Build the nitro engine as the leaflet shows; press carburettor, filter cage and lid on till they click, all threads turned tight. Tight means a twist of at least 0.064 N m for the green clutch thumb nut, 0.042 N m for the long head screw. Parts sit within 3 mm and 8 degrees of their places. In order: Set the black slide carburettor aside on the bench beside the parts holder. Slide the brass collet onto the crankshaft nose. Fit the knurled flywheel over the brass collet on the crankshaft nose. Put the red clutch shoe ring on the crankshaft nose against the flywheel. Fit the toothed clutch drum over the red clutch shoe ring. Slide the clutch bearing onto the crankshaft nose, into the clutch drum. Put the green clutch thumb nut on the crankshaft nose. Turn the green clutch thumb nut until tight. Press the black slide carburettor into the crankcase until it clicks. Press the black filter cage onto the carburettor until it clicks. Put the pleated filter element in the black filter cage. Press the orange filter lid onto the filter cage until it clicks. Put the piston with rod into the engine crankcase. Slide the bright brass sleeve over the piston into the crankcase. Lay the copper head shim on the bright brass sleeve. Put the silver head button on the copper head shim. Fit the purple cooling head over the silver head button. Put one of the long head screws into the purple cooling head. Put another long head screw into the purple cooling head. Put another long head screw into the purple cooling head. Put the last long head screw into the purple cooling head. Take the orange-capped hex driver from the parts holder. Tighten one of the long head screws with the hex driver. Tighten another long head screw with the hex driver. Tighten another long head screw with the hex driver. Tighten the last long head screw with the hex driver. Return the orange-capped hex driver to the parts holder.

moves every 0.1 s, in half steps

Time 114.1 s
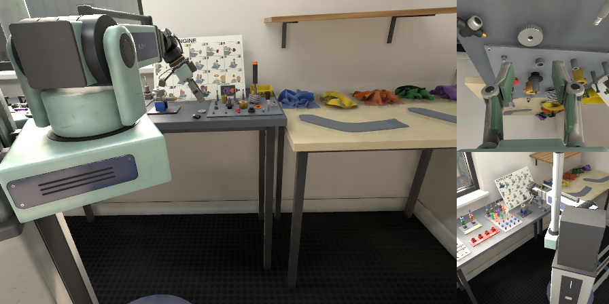C527 R471562505548587508486499599046e443511476

R502522498
R502518498
R500510500500500498500
R500504500
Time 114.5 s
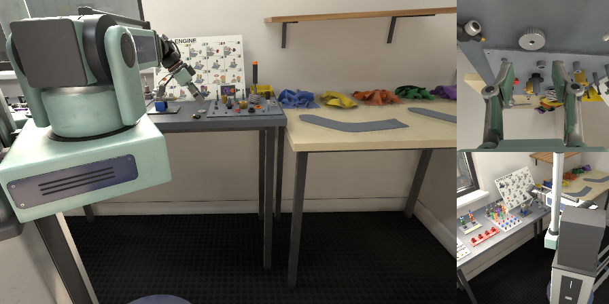C527 R472564505552585508486500599046e441514476

hold
hold
R500510500
R500520500
R500536500500500498500
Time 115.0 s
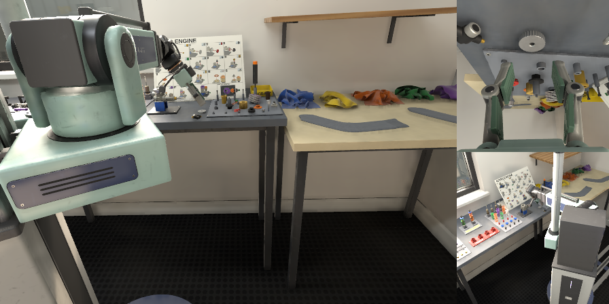C527 R472565505552585508486500599046e441515476

R502544500
R500542500
R500532500
R500520500
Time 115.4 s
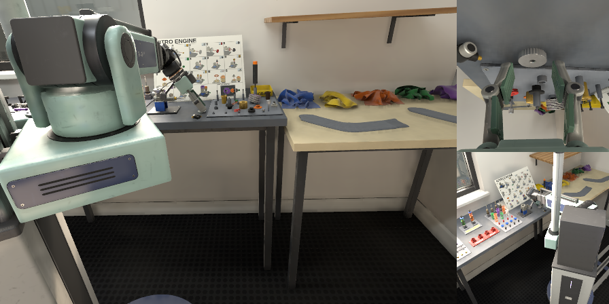C527 R472572505553584508486500599046e441521476

R500510500500500500460
R500504500500500500460
R500502500500500500460
R500500500500500500460
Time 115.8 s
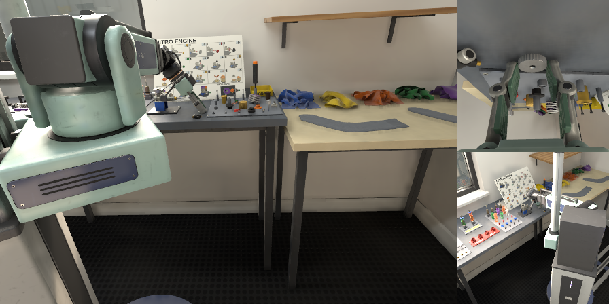C527 R472573505553584508486500599032e441522476

R500500500500500500490
R500500500500500500490
R500500500500500500490
R500496500500500502500
R498492500501500506500
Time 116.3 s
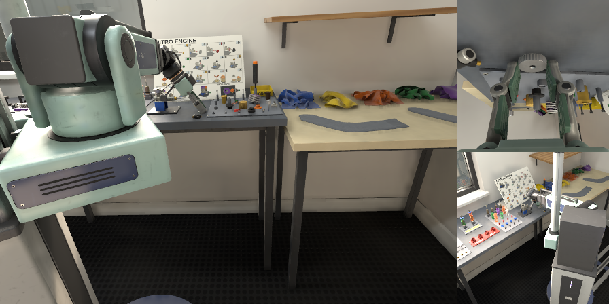C527 R472573505553585508486500599032e441521476

R498486502500502518500
R495482506501502530500
R493482511500504550500
R489484515502504566500
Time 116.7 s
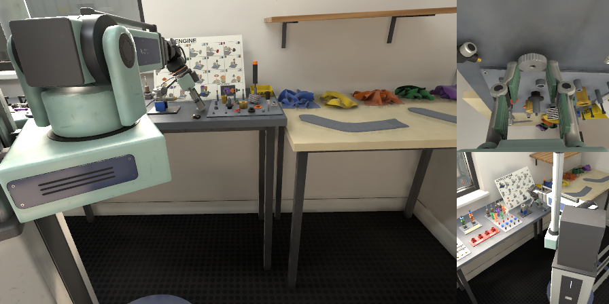C527 R471570506538592507487498599032e445517477

R487486517501506578500
R486486519501506584500
R486486521499506586500
R484484521500506588500
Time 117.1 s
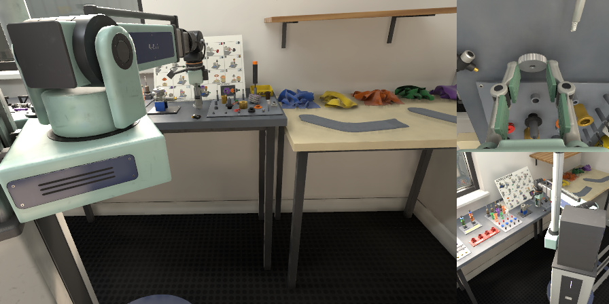C527 R469568509495600507493493599032e463511480

R484484519498506589500
R486482519496506589500
R486482519494506589500
R488482519491504587500
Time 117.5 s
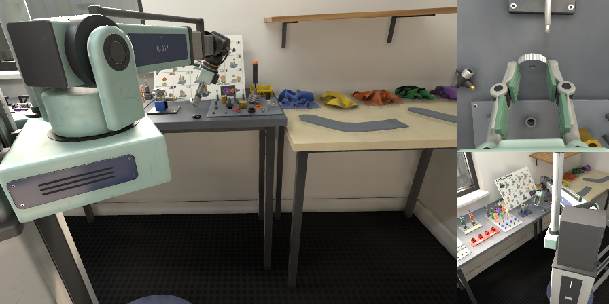C527 R466566512451587505500494600032e482514485

R486482519491504585500
R485486517491502579500
R483490514492502565500
R481498512494502549500
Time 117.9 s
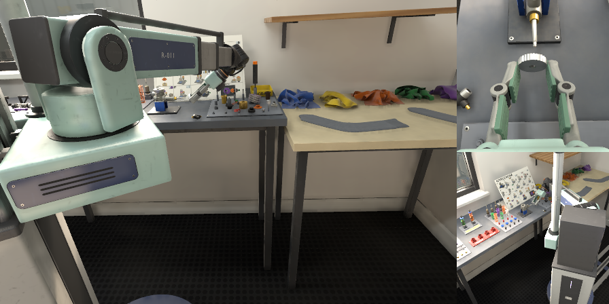C527 R464564514421561503503499600032e497525490

R480502506497502530500
R482506504
hold
hold
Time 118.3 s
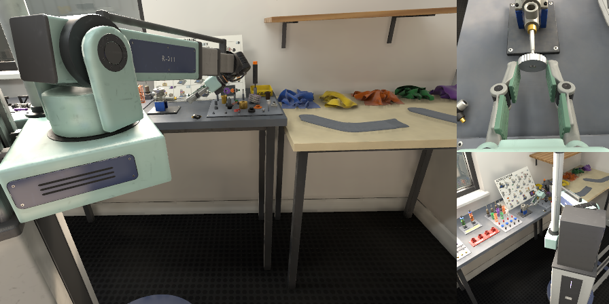C527 R462565515415553503503500600032e498530491

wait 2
R498500500
R494500501
R490500501
R486500501
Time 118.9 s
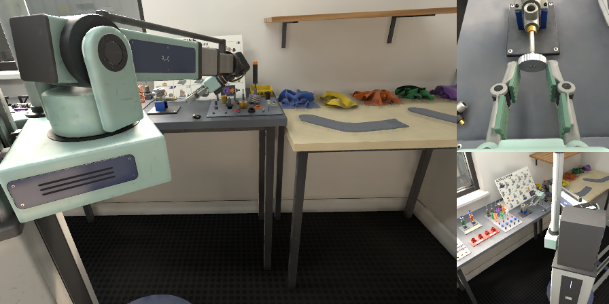C527 R461565515415553503503500600032e498530491

R486500501
R484500499
R484500499
R484500499
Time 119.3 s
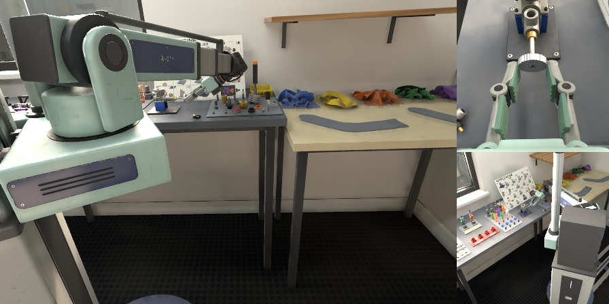C527 R458565515415553503503500600032e496530491

R484500501
R484500501
R482500502
R484502499
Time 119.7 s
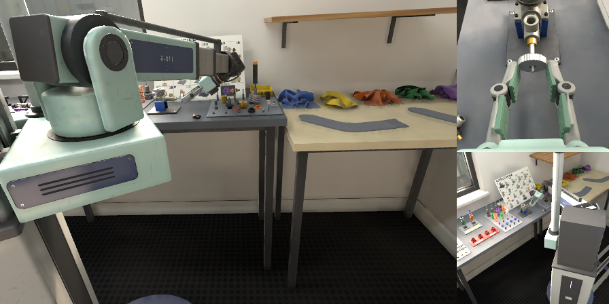C527 R456565515415553503503500600032e494530491

R484502499
R484502499
R484502499
R482502500
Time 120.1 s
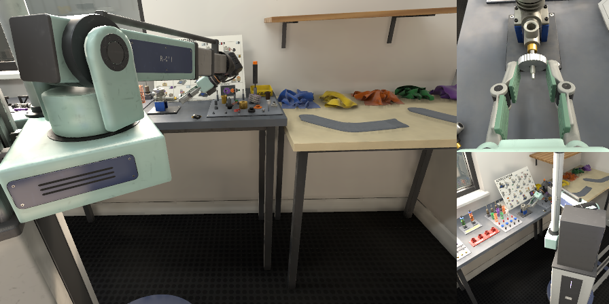C527 R454565515415553503504500600032e492530491

R482502500
R482502500
R484502499
R488502501
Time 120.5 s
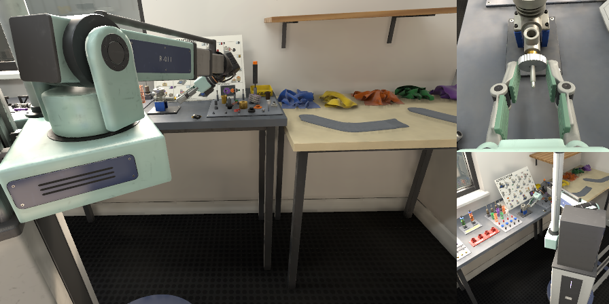C527 R451565515415553503504500600032e490530491

hold
hold
R500500500
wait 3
R500500500500500500511
hold
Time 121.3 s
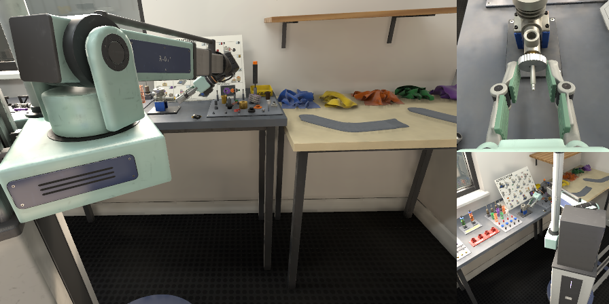C527 R451565515415553503503500600032e489530491

hold
hold
hold
R504498500
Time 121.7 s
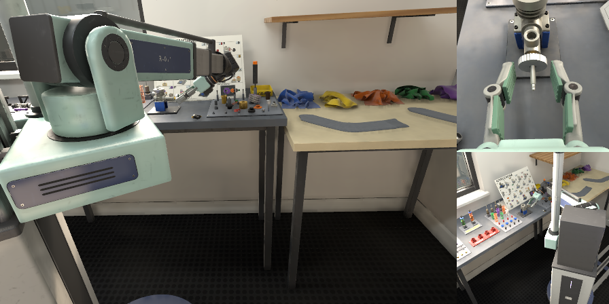C527 R451565515415553503503500600043e489530491

R508492499500498500500
R526486498506496495500
R544482494515492489500
R563484489534484475500
